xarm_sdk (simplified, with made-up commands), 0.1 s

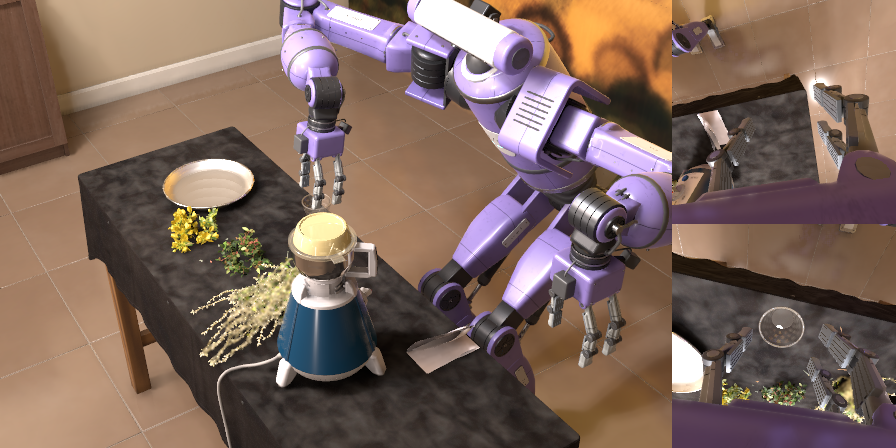R 456 -194 82, 14 0 -99, 0 100 0, 90. L 401 588 191, 0 -1 -100, 0 100 -1, 90. Camera 1337 1375 1256, -42 -70 -58, -85 53 -3
right.set_servo_cartesian([455.5, -193.8, 82.4, -180.0, 7.9, 179.9])
right.set_gripper_position(595)
left.set_servo_cartesian([401.1, 588.5, 191.1, -179.6, 0.3, 179.8])
left.set_gripper_position(596)

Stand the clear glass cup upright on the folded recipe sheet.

right.set_servo_cartesian([455.7, -193.9, 82.5, -179.9, 7.9, 179.9])
left.set_servo_cartesian([401.8, 588.4, 190.9, -179.9, -0.2, 179.8])
